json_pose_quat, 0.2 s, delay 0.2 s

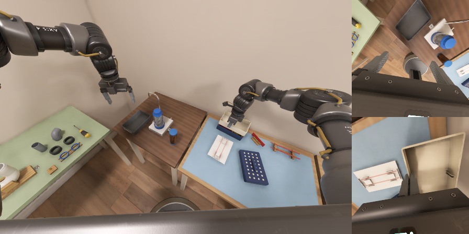R 583 -375 95, 0 0 -100, 78 -63 0, 2. L 601 261 310, 0 0 -100, 0 -100 0, 110. Base. Camera 128 -3 714, 66 -2 -75, -4 -100 0
{"right": {"position": [0.583, -0.375, 0.095], "rotation": [0.001, -0.903, -0.431, -0.001], "gripper": 0.002}, "left": {"position": [0.601, 0.261, 0.310], "rotation": [0.000, 1.000, 0.000, -0.001], "gripper": 0.110}, "base": [0.000, 0.000, 0.000]}

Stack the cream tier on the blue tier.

{"right": {"position": [0.583, -0.374, 0.094], "rotation": [0.000, -0.903, -0.430, -0.002], "gripper": 0.000}}
